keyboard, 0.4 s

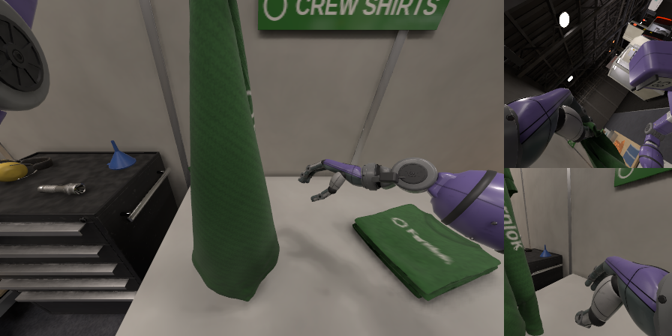R 166 306 382, -64 76 4, -31 -32 90, 50, tips 15 14 125, 21 80 126, 4 79 126, -13 80 121. L -47 -200 264, 76 64 -1, -59 71 38, 0, tips 13 -43 124, 23 -49 125, 7 -53 127, -13 -47 121. Base. Head 0 32. Camera 1390, 0 53 85, 100 0 0

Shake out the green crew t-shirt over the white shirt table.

R> a16 f14 s3 k11 q7 j7 L> a3 r1 s13 i1 e4 l1
